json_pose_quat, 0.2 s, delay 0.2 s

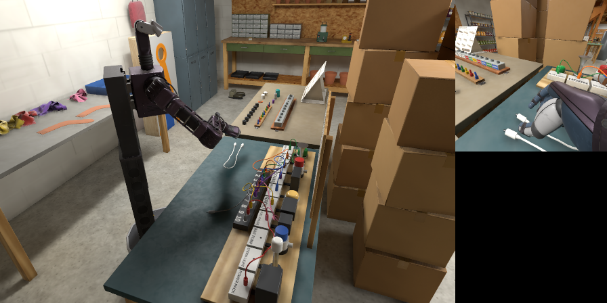R 491 -38 99, 32 53 -78, 88 -48 3, 18, tips 12 18 105, 13 61 105, 6 37 62, -9 34 56, -18 33 50. Base. Camera -62 -1421 838, 30 81 -50, 94 -35 -2
{"arm": {"position": [0.491, -0.038, 0.099], "rotation": [0.154, -0.808, -0.488, -0.291], "gripper": 0.018, "thumb": [0.012, 0.018, 0.105], "index": [0.013, 0.061, 0.105], "middle": [0.006, 0.037, 0.062], "ring": [-0.009, 0.034, 0.056], "little": [-0.018, 0.033, 0.050]}, "base": [0.000, 0.000, 0.000]}

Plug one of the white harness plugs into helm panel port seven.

{"arm": {"position": [0.486, -0.036, 0.097], "rotation": [0.171, -0.811, -0.475, -0.296], "gripper": 0.017, "ring": [-0.009, 0.034, 0.055]}}
